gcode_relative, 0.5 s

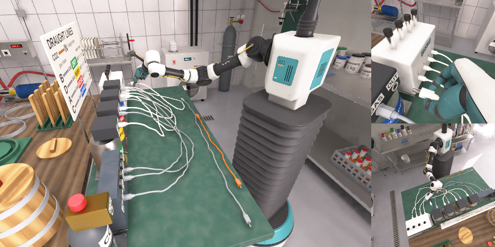R 476 -682 1020, 49 -20 -85, -37 -93 0, 5, tips 16 33 124, 16 61 125, 7 45 63, -10 44 55, -22 42 50. Base. Camera 867 369 1444, -49 -67 -56, -80 60 -1

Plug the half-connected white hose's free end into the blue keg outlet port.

G91 G1 X32.2 Y-12.4 Z-9.6 A2.2 B4.8 C-1.3 S0.0
M100 (thumb) 0.9 4.8 -2.1
M100 (index) 0.3 -3.8 -1.2
M100 (little) 0.7 0.0 1.1
